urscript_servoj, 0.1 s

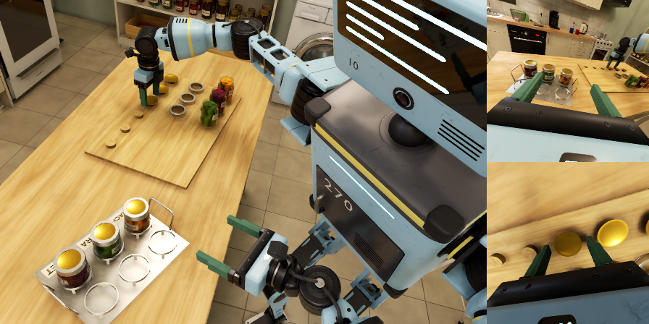R joints 113 99 -104 68 96 -77 -159, 268 -767 40, -1 0 -100, -80 -60 0, 68. L joints 97 34 -91 132 2 -35 73, 406 -83 199, 42 -89 -17, -91 -42 0, 92. Torso joints 437. Base. Camera 648 208 786, -48 -53 -70, -83 54 16
servoj([1.9637, 1.7317, -1.8067, 1.1911, 1.6673, -1.3481, -2.7713]) # right
rq_move(97) # right
servoj([1.6843, 0.5861, -1.5936, 2.3043, 0.0398, -0.6132, 1.2708]) # left
rq_move(42) # left
set_torso([0.437])
set_base([0.000, 0.000, 0.0000])

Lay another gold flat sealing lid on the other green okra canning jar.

servoj([1.9586, 1.7299, -1.8155, 1.1892, 1.6745, -1.3343, -2.7727]) # right
set_base([0.000, 0.000, -0.0001])
